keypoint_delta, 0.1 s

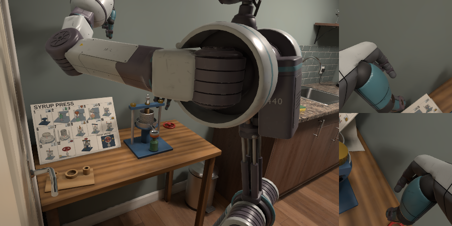R -7 517 1413, 0 100 0, -94 0 35, 25, tips 21 26 153, 22 89 154, 9 55 93. L -302 80 1221, 0 100 1, 39 1 -92, 31, tips 22 -22 153, 22 -94 155, 8 -54 93. Base. Camera 705, 3 37 93, 100 -8 0

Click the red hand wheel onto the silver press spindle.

R522545529494500501504500503t500500500i500501500m500500500 L500500500502500496498500504t500500500i500500500m500500500 B500500500
